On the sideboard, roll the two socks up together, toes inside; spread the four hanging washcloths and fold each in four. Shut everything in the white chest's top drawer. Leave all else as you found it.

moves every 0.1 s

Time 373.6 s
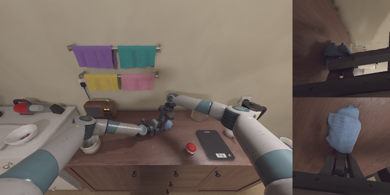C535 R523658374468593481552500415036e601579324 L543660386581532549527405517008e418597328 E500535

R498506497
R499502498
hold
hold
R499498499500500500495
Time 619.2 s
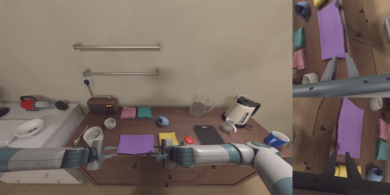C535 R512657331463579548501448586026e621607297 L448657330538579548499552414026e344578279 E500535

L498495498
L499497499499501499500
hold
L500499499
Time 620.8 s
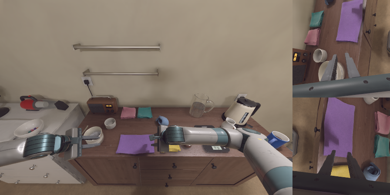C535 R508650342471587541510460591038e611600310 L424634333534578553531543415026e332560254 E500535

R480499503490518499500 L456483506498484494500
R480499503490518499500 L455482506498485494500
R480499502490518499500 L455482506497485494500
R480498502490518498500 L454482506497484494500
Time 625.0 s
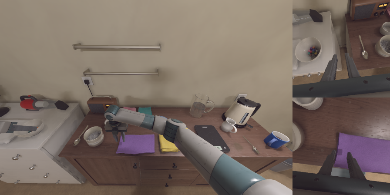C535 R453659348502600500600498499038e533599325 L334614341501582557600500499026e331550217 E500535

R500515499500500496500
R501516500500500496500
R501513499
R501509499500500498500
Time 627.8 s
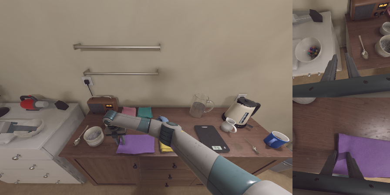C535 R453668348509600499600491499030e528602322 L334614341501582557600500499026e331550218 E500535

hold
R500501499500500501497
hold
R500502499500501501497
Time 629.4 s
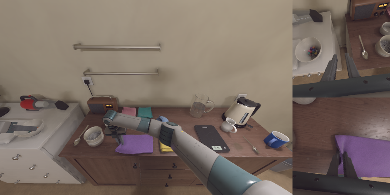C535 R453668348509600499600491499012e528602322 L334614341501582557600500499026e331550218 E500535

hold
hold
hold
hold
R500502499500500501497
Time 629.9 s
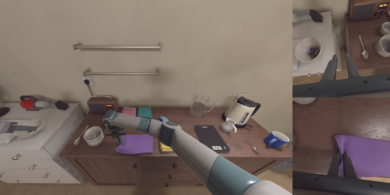C535 R453668348509600499600491499010e528601322 L334614341501582557600500499026e331550218 E500535

R500501499500500501497
R501501499500500501497
hold
hold
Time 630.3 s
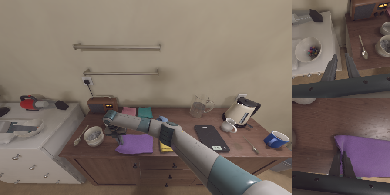C535 R453668348508600499600492499008e528602322 L334614341501582557600500499026e331550218 E500535

R504496499
R506493499501500502497
R510487499
R513483499501500503500
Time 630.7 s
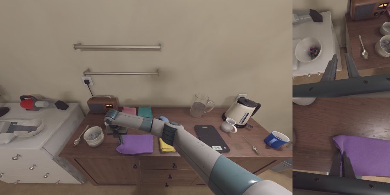C535 R455665348507600500600493499007e532602323 L334614341501582557600500499026e332550217 E500535

R515480499500500504500
R517481499500500505500
R517482499500500505500
R517483499499500505500
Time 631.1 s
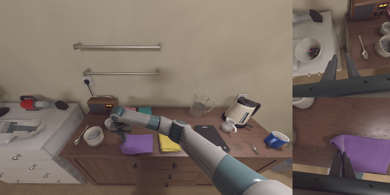C535 R461658348501600501600499499007e541602325 L334614341501582557600500499026e331550217 E500535

R517483499499500505500
R518484499500500505500
R519485499500500506500
R520488499500500508500
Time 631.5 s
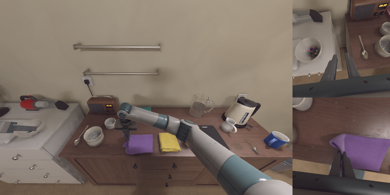C535 R467653348494600501600506499007e550602326 L334614341501582557600500499026e331550217 E500535

R521489499499500510500
R522491499500500510500
R522491500500500510500
R521492499500500510500
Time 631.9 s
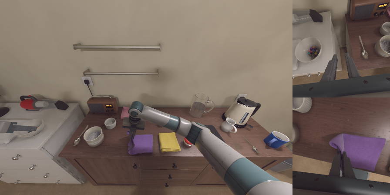C535 R474650348481598501598519499007e564606324 L334614341501582557600500499026e331550217 E500535

R521494499499500511500e538507492
R521497499499500511500
R522501499500500511500
R522503499500500511500
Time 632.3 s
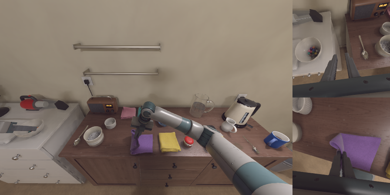C535 R482649348469595501595532499006e578609320 L334614341501582557600500499026e331550217 E500535

R522504499500500511500
R522504499500500511500
R521507499500500510500
R520509499500500509500
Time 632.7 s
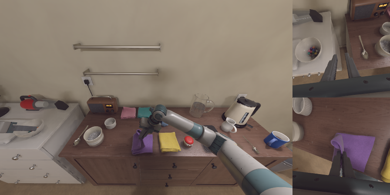C535 R489651348457590501590543499006e591613313 L334614341501582557600500499026e331550217 E500535

R520511500500500508500
R520512500500500508500
R519512500500500507500
R519513499500500507500
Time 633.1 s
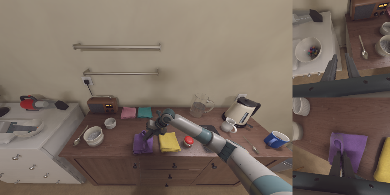C535 R496656348449586501586551499006e600617305 L334614341501582557600500499026e331550217 E500535

R518514499500500507500
R517515499500500506500
R513513498500500505500
R510509499
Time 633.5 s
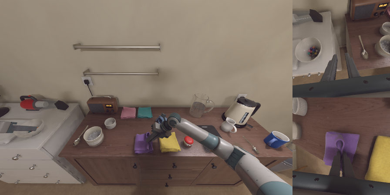C535 R501661348443582501582557499006e607620298 L334614341501582557600500499026e331550217 E500535

R506504499
hold
hold
R501500499
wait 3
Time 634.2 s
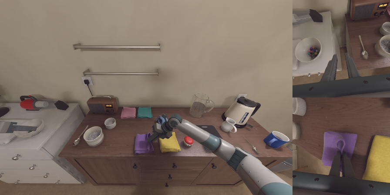C535 R502662348443582501582557499006e608620297 L334614341501582557600500499026e331550218 E500535

hold
R500499499500500501500
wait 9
R499498499
R498497499
R498497499
hold
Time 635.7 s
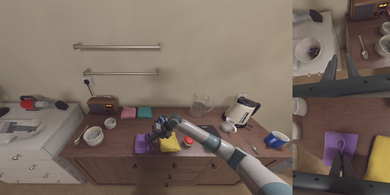C535 R501662348442582501582558499006e608621297 L334614341501582557600500499026e331550218 E500535

R500498499
hold
hold
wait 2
R501498499500500500530
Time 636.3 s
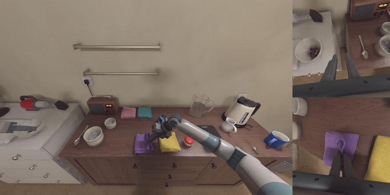C535 R501661348442582501582558499006e607620297 L334614341501582557600500499026e331550218 E500535

hold
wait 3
R501499500
hold
R503498499
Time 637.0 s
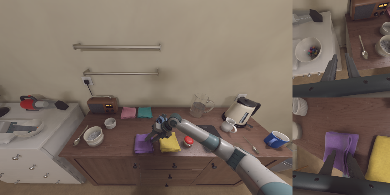C535 R501661348442582501582558499036e607620297 L334614341501582557600500499026e331550218 E500535

R508496499500500499500
R515493499500500497500
R520489500500500495500
R520484500500500492500
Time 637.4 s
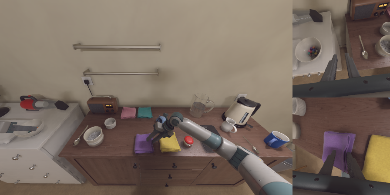C535 R505659348445584501584555499036e610618298 L334614341501582557600500499026e331550218 E500535

R517480499500500489500
R510479499500500486500
R501482499500500485500
R491486499500500486500
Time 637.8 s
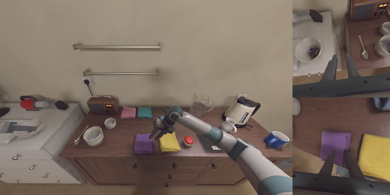C535 R509652348459591501591541499036e608612305 L334614341501582557600500499026e331550218 E500535

R483491499500500487500
R479493500500500488500
R478495500500500488500
R478495499500500488500
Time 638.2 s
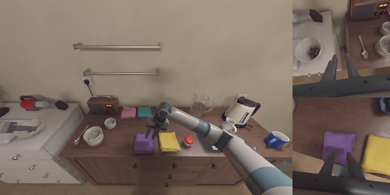C535 R502650348473596500596527499036e595608315 L334614341501582557600500499026e331550217 E500535

R477496499500500488500
R477498499502500488500
R477502498505500490500
R478505497508500491500e466491513
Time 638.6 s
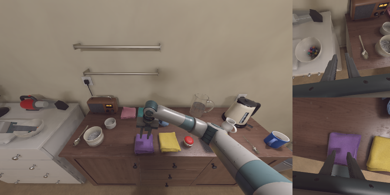C535 R494650348488599502599512499036e580605322 L334614341501582557600500499026e331550217 E500535

R478507496509500491500e469485514
R481507497508501492500e472484513
R485505497507501494500
R491503498
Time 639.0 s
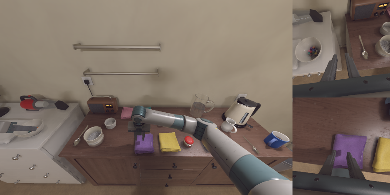C535 R487653347499599512600502499036e570600326 L334614341501582557600500499026e331550217 E500535

R496501498502500499500
R500500499
hold
hold
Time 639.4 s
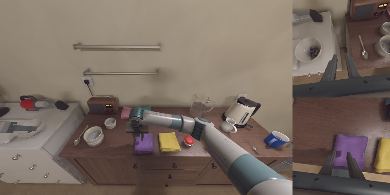C535 R485653347500599514600500499036e569600327 L334614341501582557600500499026e331550217 E500535

hold
E508501
E531505
E563510
E595514
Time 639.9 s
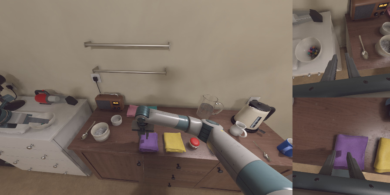C536 R499653348501599514599501488036e579600318 L348614359507582557599500488026e331550236 E506536

E618517
E626518
E618517
E594514
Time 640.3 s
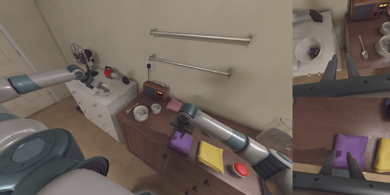C540 R558651332508599511580501440036e613598266 L432612416534582546580500440026e357548318 E536540

E559509
hold
hold
hold
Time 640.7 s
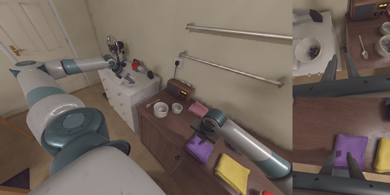C542 R577650318510599509566501425036e618597242 L471611426543582538566500425026e378547345 E548542

hold
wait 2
R499502499497500500520e498495507
R498505500494500501500e497490512
R497509501490500502500e494486518
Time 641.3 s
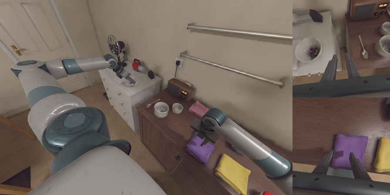C542 R577651318510599506566498425056e618596244 L472611426543582538566500425026e378547345 E548542

R497512501488500503500e490489520
R498514501490500503500e490496515
R500515500
R501515500
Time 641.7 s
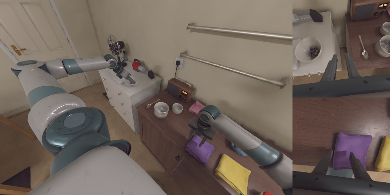C542 R577656318506600494566491426056e615594249 L472612426543582538566500425026e378547345 E548542

R501515499500500500500
R501513499
R501509500
hold
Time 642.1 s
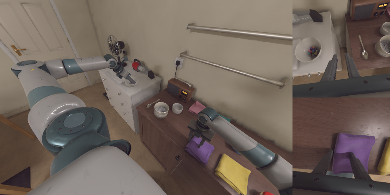C542 R577661319506600494566491426056e614596249 L472611426543582538566500425026e378547345 E548542

R500501499
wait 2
R500499499
hold
R500500499
R500501499
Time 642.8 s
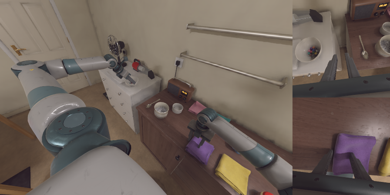C542 R577662319506600494566491426056e614596248 L472611426543582538566500425026e378547345 E548542

R500502499
R500502499
hold
R500501499
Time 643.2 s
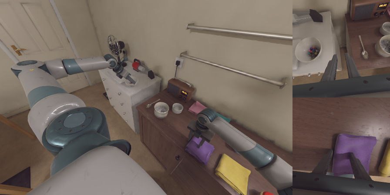C542 R577663319506600494566491426057e614597248 L472611426543582538566500425026e378547345 E548542

R500501499500500500500
hold
hold
hold
R500501499
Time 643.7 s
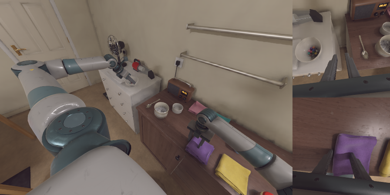C542 R577663319506600493566491426057e614597249 L472611426543582538566500425026e378547345 E548542

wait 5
R500501499
hold
hold
hold
R500501499
hold
hold
hold
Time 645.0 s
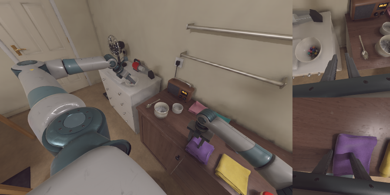C542 R577664319506600493566491426057e613597249 L472611426543582538566500425026e378547345 E548542

R500501499500500500497
R500501499500500500496
hold
R499501499501500501497
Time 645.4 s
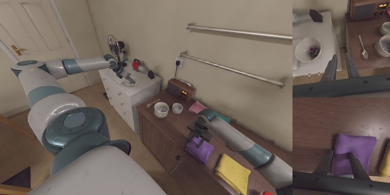C542 R577664319507599493566490426053e613597249 L472611426543582538566500425026e378547345 E548542

hold
R499501499501500501497
hold
R499501499501500500497
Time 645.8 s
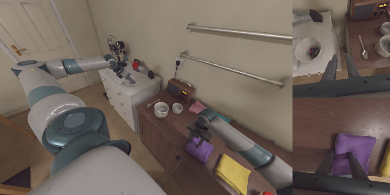C542 R577664319506600493566491426048e613597249 L472611426543582538566500425026e378547345 E548542

hold
R499501499501500500497
hold
R499501499500500501497
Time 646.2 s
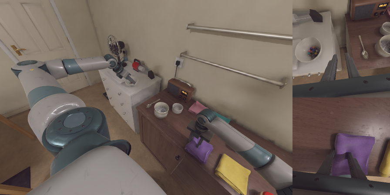C542 R577664319507600493566490426043e613597249 L472611426543582538566500425026e378547345 E548542

hold
R499501499500500501497
hold
R499501499501500500497
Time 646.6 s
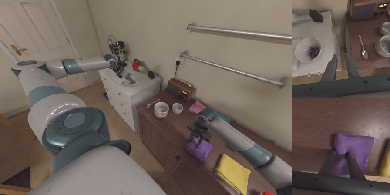C542 R577664319507600493566490426038e613597249 L472611426543582538566500425026e378547345 E548542

hold
R500501499501500501497
hold
R499501499501500501497
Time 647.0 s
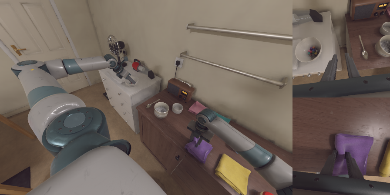C542 R577664319506600493566491426033e614597249 L472611426543582538566500425026e378547345 E548542

hold
R499502499500500500497
hold
R499501499500500500497
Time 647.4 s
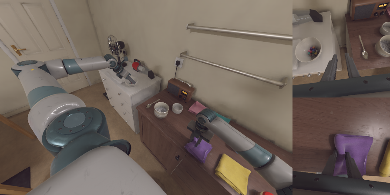C542 R577664319507600493566490426028e613597249 L472611426543582538566500425026e378547345 E548542

hold
R499501499501500501497
hold
R500501499501500501497
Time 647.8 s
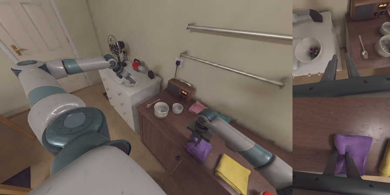C542 R577664319507600493566490426025e613597249 L472611426543582538566500425026e378547345 E548542

hold
hold
R499501499500500500494
hold
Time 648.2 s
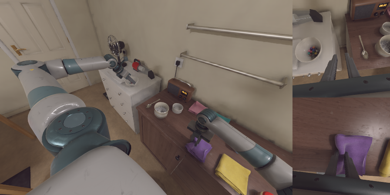C542 R577663319506600493566491426019e614597249 L472611426543582538566500425026e378547345 E548542

R499502499500500500494
hold
R500502499501500501494
hold
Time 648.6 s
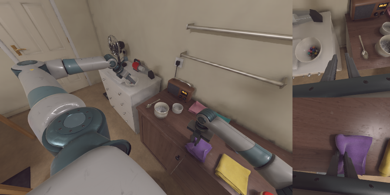C542 R577663319507600493566490426015e613597249 L472611426543582538566500425026e378547345 E548542

hold
R500502499500500500500
R500498499500500500495
R500496498
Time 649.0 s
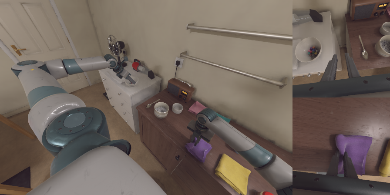C542 R577663319506600493566491426014e614597249 L472611426543582538566500425026e378547345 E548542

R501492498501500500504
R501487497
R502482496500500500504
R503479495500500501500
